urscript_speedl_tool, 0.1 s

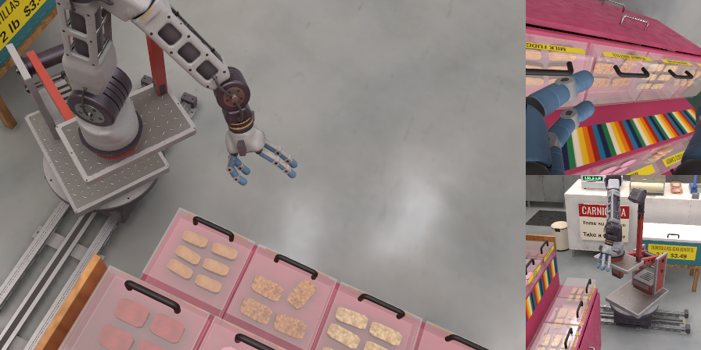R 93 1152 583, 30 88 -37, 94 -34 -5, 105, tips 18 -27 145, 18 94 136, -18 94 136, -18 -29 147. Base. Camera 2153, 8 89 45, 100 -9 0

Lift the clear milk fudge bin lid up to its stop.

speedl(in_tool([0.026, -0.141, 0.181, 0.78, -0.07, -1.48]), a=5)
rq_move(44)
set_thumb([0.000, 0.000, 0.000])
set_index([0.000, 0.000, 0.000])
set_middle([0.000, 0.000, 0.000])
set_ring([0.000, 0.000, 0.000])
set_base([0.000, 0.000, 0.00])
